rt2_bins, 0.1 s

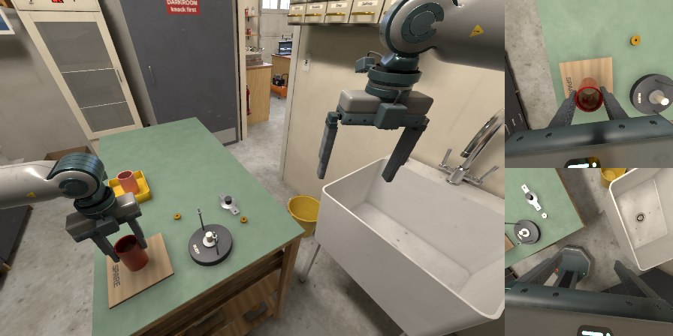R 488 -187 1180, 0 0 -100, 0 -100 0, 128. L 413 358 945, 0 0 -100, 63 -78 0, 57. Base. Camera 142 8 1441, 80 6 -60, 7 -100 0

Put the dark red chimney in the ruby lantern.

0 128 128 128 128 128 128 0 133 116 141 128 128 128 150 128 128 128
